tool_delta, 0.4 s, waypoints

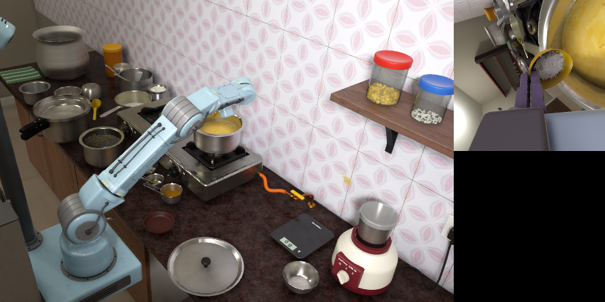R -17 740 1483, -55 53 65, 33 85 -41, 3. Base. Camera 1061, 3 55 84, 100 -6 0

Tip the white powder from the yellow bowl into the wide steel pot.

R507507478537499500497 B500500500
